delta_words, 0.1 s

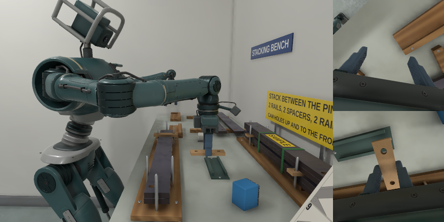R 132 242 678, 1 100 1, -4 1 -100, 31. L 29 203 1529, -1 100 0, 78 1 63, 86. Base. Camera 335, 0 16 99, 100 1 0

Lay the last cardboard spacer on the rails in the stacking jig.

R left 42 up 26 near 24 tipaway 0 close 10 L right 0 B500500500
